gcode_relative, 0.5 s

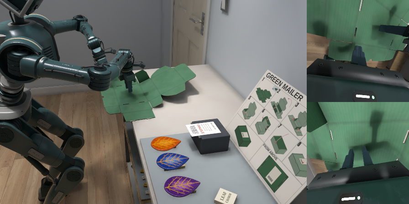R 491 -7 812, 9 24 -97, 26 -94 -21, 26. L 400 89 830, 30 -34 -89, 5 -93 37, 0. Base. Camera 329 -1344 1479, 19 85 -49, 98 -22 0

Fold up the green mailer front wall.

T1 G91 G1 X8.0 Y-6.8 Z-14.8 A1.5 B4.7 C-9.9 S0.0
T2 G91 G1 X-62.4 Y-28.7 Z-54.1 A0.5 B-5.8 C2.3 S0.0
